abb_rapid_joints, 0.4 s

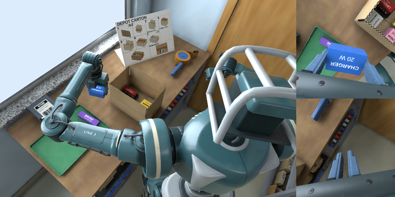R joints 66 50 -67 116 -123 90 61, 487 -208 220, 39 -2 -92, -2 -100 2, 12. L joints 72 70 -67 97 -95 96 5, 448 400 232, 0 0 -100, -36 -93 0, 75. Torso joints 448. Base. Camera -160 312 1038, 55 -16 -82, -15 -98 9
T_ROB_R: MoveAbsJ [65.7,50.0,-67.0,116.1,-123.2,90.0,60.7], vmax, fine, tool0;
T_ROB_R: g_MoveTo 11.8;
T_ROB_L: MoveAbsJ [71.6,69.6,-67.3,97.0,-95.5,96.3,4.9], vmax, fine, tool0;
T_ROB_L: g_MoveTo 74.6;
Set_torso [447.7];
Set_base [0.0,0.0,0.0];

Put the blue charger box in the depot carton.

T_ROB_R: MoveAbsJ [65.7,50.1,-66.9,116.1,-123.2,89.9,60.7], vmax, fine, tool0;
T_ROB_L: MoveAbsJ [74.7,53.2,-68.4,93.2,-98.7,99.8,-0.1], vmax, fine, tool0;
T_ROB_L: g_MoveTo 66.9;
Set_base [0.1,-0.1,0.0];
